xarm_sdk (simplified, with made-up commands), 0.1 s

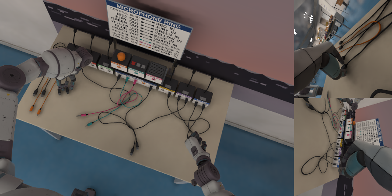R 558 -440 215, 62 -35 -71, 49 87 0, 11, tips 22 36 153, 23 80 155, 9 54 93. L 628 373 22, -44 -16 -89, 54 -84 -11, 10, tips 20 -38 152, 23 -81 155, 8 -54 93. Base. Camera 218 -181 1477, 34 5 -94, 34 -94 7
right.set_servo_cartesian([557.5, -439.8, 214.6, 179.9, 45.0, 150.6])
right.set_gripper_position(78)
right.move_thumb(21.5, 36.0, 152.8)
right.move_index(23.1, 80.3, 154.8)
right.move_middle(9.0, 54.4, 92.8)
left.set_servo_cartesian([628.2, 373.4, 21.6, -172.6, 26.7, 36.0])
left.set_gripper_position(68)
left.move_thumb(19.6, -37.6, 152.5)
left.move_index(23.1, -80.8, 154.6)
left.move_middle(8.3, -54.2, 92.6)
base.move(0.0, 0.0, 0.0)

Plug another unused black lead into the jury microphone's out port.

right.set_servo_cartesian([558.5, -439.1, 215.2, 180.0, 45.1, 150.7])
right.set_gripper_position(80)
right.move_thumb(21.7, 35.8, 152.9)
right.move_index(23.0, 80.2, 154.7)
right.move_middle(9.0, 54.4, 93.0)
left.set_servo_cartesian([625.9, 374.4, 16.8, -172.2, 27.1, 36.1])
left.set_gripper_position(90)
left.move_thumb(23.6, -34.5, 153.5)
left.move_index(23.0, -80.6, 154.6)
left.move_middle(8.1, -54.5, 92.1)
